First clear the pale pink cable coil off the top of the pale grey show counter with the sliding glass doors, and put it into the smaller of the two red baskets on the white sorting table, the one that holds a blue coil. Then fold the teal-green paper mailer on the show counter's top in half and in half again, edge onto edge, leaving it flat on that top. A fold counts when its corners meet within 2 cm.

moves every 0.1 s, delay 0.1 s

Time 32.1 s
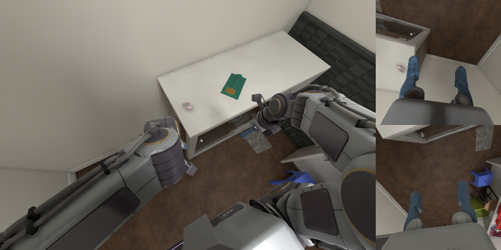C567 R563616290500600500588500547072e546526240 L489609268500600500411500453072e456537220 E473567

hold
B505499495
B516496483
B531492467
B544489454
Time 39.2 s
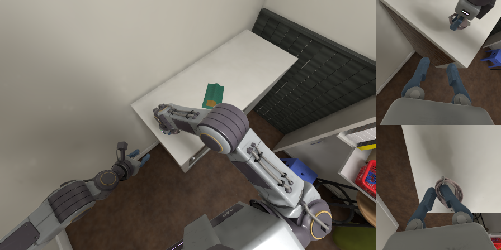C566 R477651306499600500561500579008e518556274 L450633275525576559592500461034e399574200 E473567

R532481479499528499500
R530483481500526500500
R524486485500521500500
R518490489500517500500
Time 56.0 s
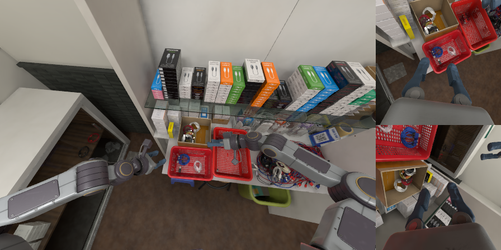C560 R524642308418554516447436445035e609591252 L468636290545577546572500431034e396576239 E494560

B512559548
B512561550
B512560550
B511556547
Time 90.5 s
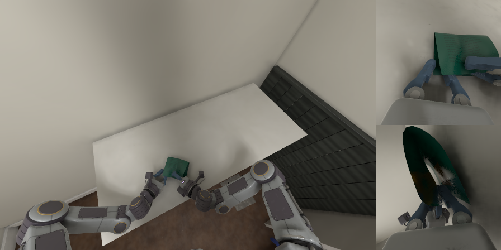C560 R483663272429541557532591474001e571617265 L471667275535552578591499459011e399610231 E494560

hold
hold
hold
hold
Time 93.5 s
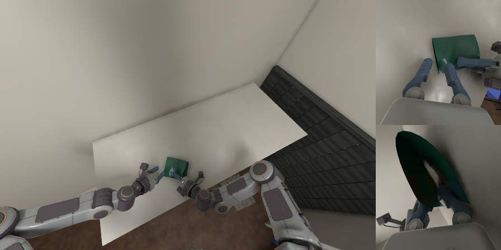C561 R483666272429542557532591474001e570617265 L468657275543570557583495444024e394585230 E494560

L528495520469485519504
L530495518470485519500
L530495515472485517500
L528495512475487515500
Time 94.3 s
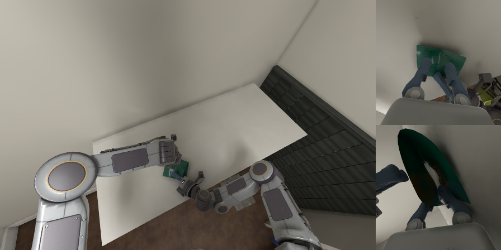C561 R483666272429542557532591473001e570617265 L485654286503600506596499471028e443567257 E494560

hold
L501500500
hold
hold
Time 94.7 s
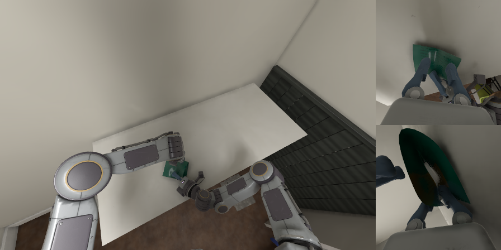C561 R483666272429542557532591473001e570617265 L487654287500600500597500474031e448568258 E494560

hold
hold
hold
hold
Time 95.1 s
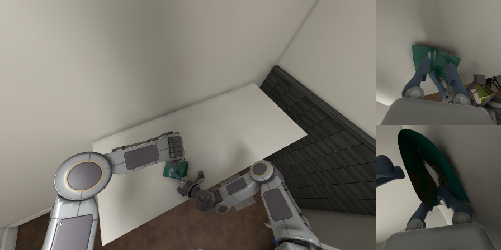C561 R483666272429542557532591473001e570617265 L487654287500600500597500474031e448568258 E494560

hold
hold
hold
hold
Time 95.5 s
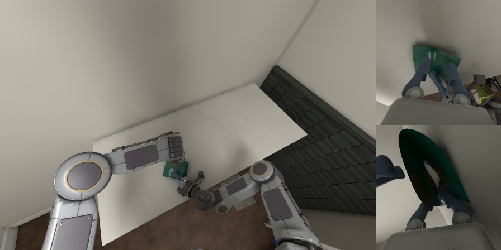C561 R483666272429542557532591473001e570617265 L487654287500600500597500474031e448568258 E494560

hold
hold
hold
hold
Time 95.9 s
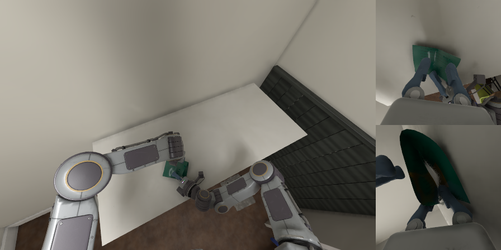C561 R483666272429542557532591473001e570617265 L487654287500600500597500474031e448568258 E494560

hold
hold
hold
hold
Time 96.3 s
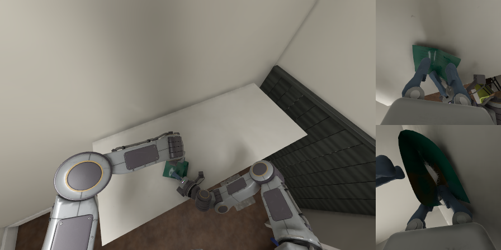C561 R483666272429542557532591473001e570617265 L487654287500600500597500474031e448568258 E494560

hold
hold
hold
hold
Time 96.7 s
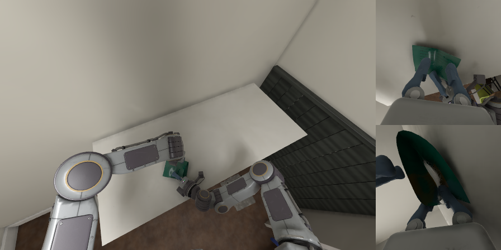C561 R483666272429542557532591473001e570617265 L487654287500600500597500474031e448568258 E494560

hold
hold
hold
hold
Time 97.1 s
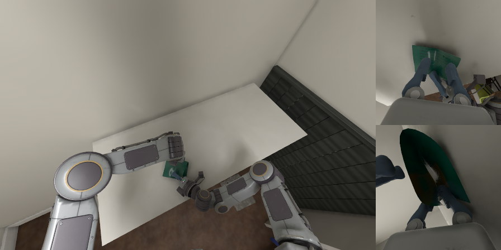C561 R483666272429542557532591473001e570617265 L487654287500600500597500474031e448568258 E494560

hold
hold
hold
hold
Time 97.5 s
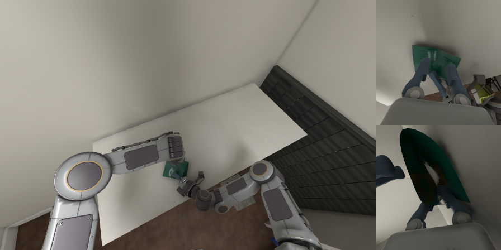C561 R483666272429542557532591473001e570617265 L487654287500600500597500474031e448568258 E494560

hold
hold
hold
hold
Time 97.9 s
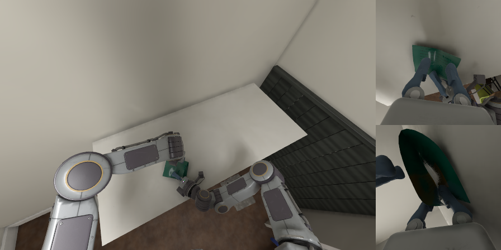C561 R483666272429542557532591473001e570617265 L487654287500600500597500474031e448568258 E494560

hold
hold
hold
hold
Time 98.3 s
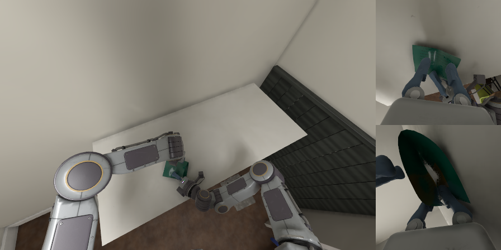C561 R483666272429542557532591473001e570617265 L487654287500600500597500474031e448568258 E494560

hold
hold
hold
L499504499500497500512
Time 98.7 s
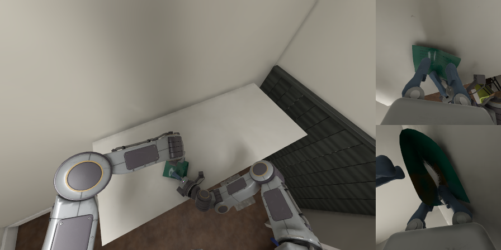C561 R483666272429542557532591473001e570617265 L487654287500600500597500474031e448568258 E494560

L498507498500495500525
L498510498500494500500
L498511498500495500534
L498515500500495500500
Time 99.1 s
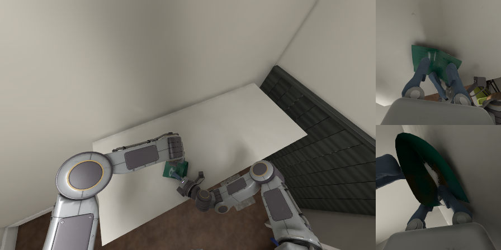C561 R483666272429542557532591473001e570617265 L487656286500600500598500478036e447569258 E494560

L498519501500496500522
L499522503500497500500
L500523505500498500506
L501522505
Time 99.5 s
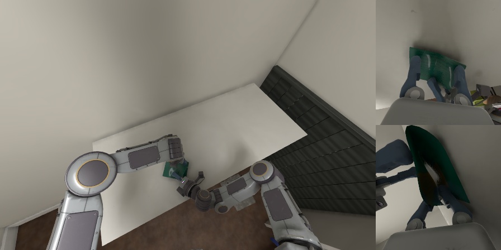C561 R483666272429542557532591473001e570617265 L487663287500600500599500483067e448575259 E494560

L500520505
L500514502
hold
hold
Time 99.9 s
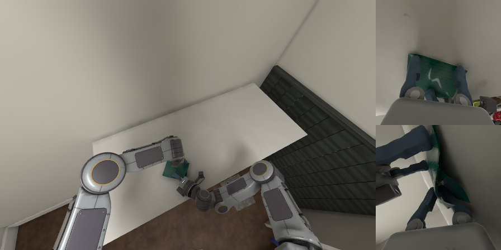C561 R483666272429542557532591473001e570617265 L487668288500600500599500484068e450578260 E494560

hold
R498503496
R498502493
hold
hold
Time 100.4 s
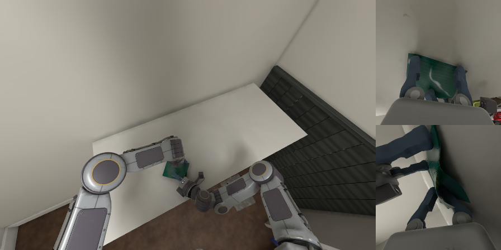C560 R483666272430542558532591473001e570618265 L487668288500600500599500484068e450578260 E494560

R498502494
hold
hold
hold
hold
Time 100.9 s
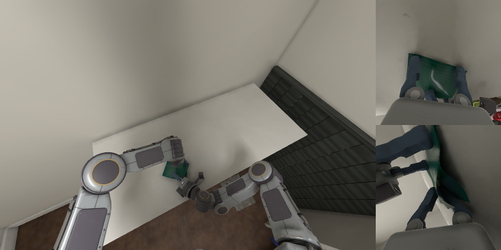C560 R483666272430542558532591473001e569618265 L487668288500600499599500484068e450578260 E494560

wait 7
R499502496 L501499501501503500500
R500502498 L501496501501506500500
L502500501500508500500
L502504501500507500492
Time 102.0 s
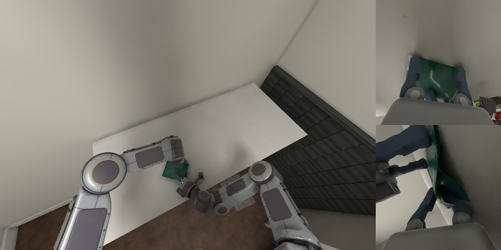C560 R483666271430542557532591473001e569618265 L487668289500600500598500481068e450578260 E494560

L501501501500505500500
L501494500500502500490
L501493499
L500493499500500500490
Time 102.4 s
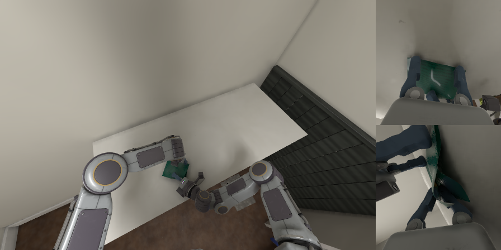C561 R483666271429542557532591473001e570618265 L487668289500600500597500475063e451578260 E494560

L500496500500500500490
L500498500500500500490
L500499500500500500477
hold
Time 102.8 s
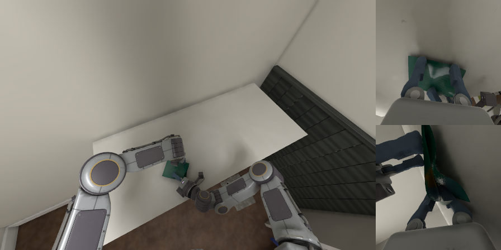C561 R483666271429542557532591473001e570618265 L487666289500600500597500475042e451576260 E494560

hold
hold
hold
L500502500500500500494
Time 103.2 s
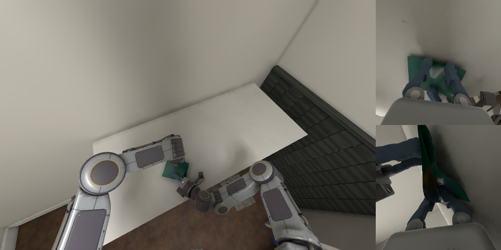C561 R483666271429542557532591473001e570618265 L487666289500600500597500475025e451576260 E494560

L500507500
L500511499
L500510499
hold
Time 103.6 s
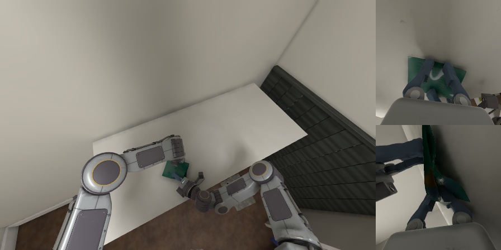C561 R483666271429542557532591473001e570618265 L487667289500600500597500475019e451577260 E494560

hold
hold
hold
hold
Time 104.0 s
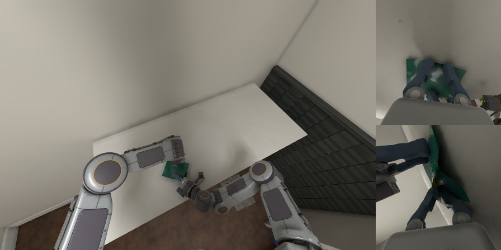C561 R483666272429542557532591473001e570618265 L487668289500600500597500475019e451578260 E494560

hold
hold
hold
hold
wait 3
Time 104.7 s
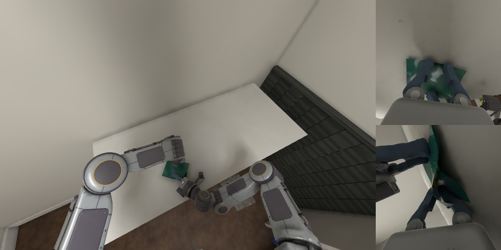C561 R483666272430542557532591473001e570618265 L487668289500600500597500475019e451578260 E494560

hold
hold
hold
hold
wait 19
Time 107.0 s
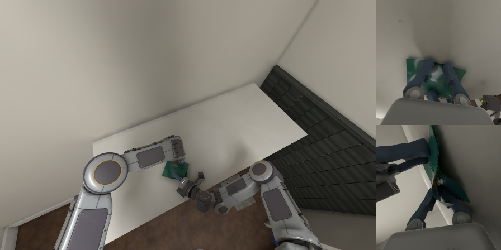C561 R483666272430542557532591473001e570618265 L487668289500600500597500475019e451578260 E494560

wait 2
L500493499501501500500
L500484498501504499497
L500482498501510498500
L500486498502515497500
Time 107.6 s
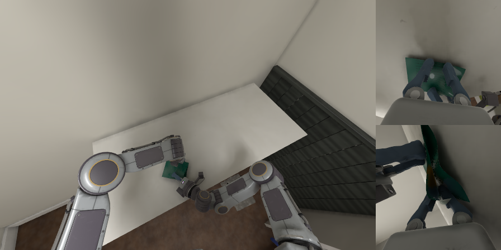C561 R483666271429542557532591473001e570618265 L487665289501600501596499472019e450576260 E494560

L501492498502519496500
L501495497502521495500
L501496497502522495500
L502497497503522495500
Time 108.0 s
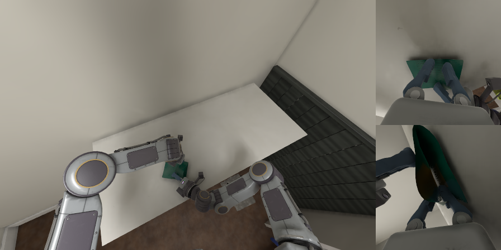C561 R483666271429542557532591474001e570618265 L488662288507600502585496448016e446572259 E494560

L502498497503522495500
L501498497503522495503
L501499497502522495500
L501499498502521495500
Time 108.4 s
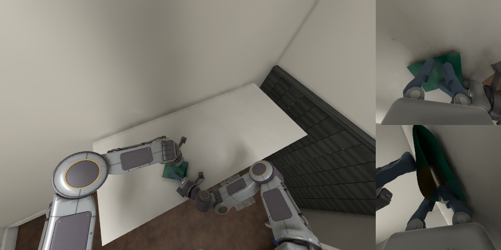C561 R483666271429542557532591474001e570618265 L488661287512599504571494430016e444570258 E494560

L501499497503522495500
L501499497503523495500
L501499497503526494500
L502499496503530494500
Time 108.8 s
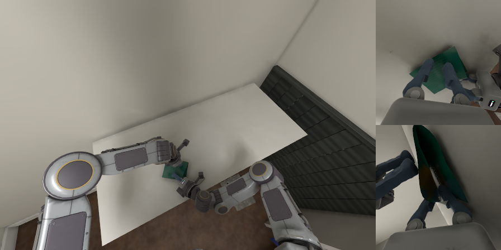C561 R483666271429542557532591473001e570618265 L489661286519598503549493413019e441569257 E494560

L502499495504534492500
L502500495505537492503
L502501495505536492500
L502503495504533493500
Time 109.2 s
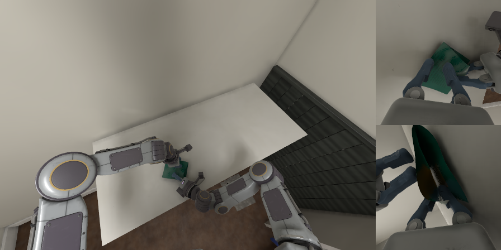C561 R483666271429542557532591474001e570618265 L490660285528596497504496400021e438568257 E494560

L501506496503528494500
L501510496502522495500
L500516498501513497500
R500502500500500500510 L500521498501506498500
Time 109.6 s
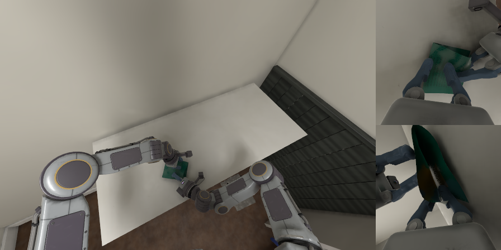C561 R483666271429542557532591473001e570618265 L490663283532594492477499403022e439569257 E494560

R500500500500500500507 L500517499
R500498500500500500513
R500497500
R500497499 L500502500
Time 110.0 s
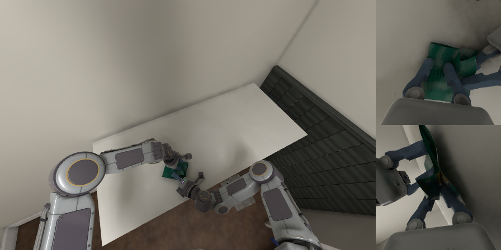C560 R483665272429542557532591474009e570617265 L490667283533594492474500403022e439573258 E494560

R501499498 L499502504499500499500
R500499497 L498502509499500498500
R500499497 L497502516499500497500
R499499497 L496501520499499496500
